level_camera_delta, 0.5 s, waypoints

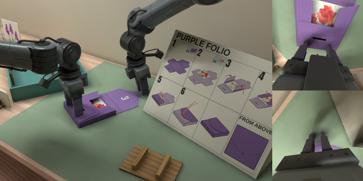R 29 598 929, 19 98 9, 42 0 -91, 24. L -208 577 782, 0 100 0, 53 0 -85, 64. Base. Camera 1393, 0 54 84, 100 0 0

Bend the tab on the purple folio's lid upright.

R486497495484496493500 L498508498500500500499 B500500500
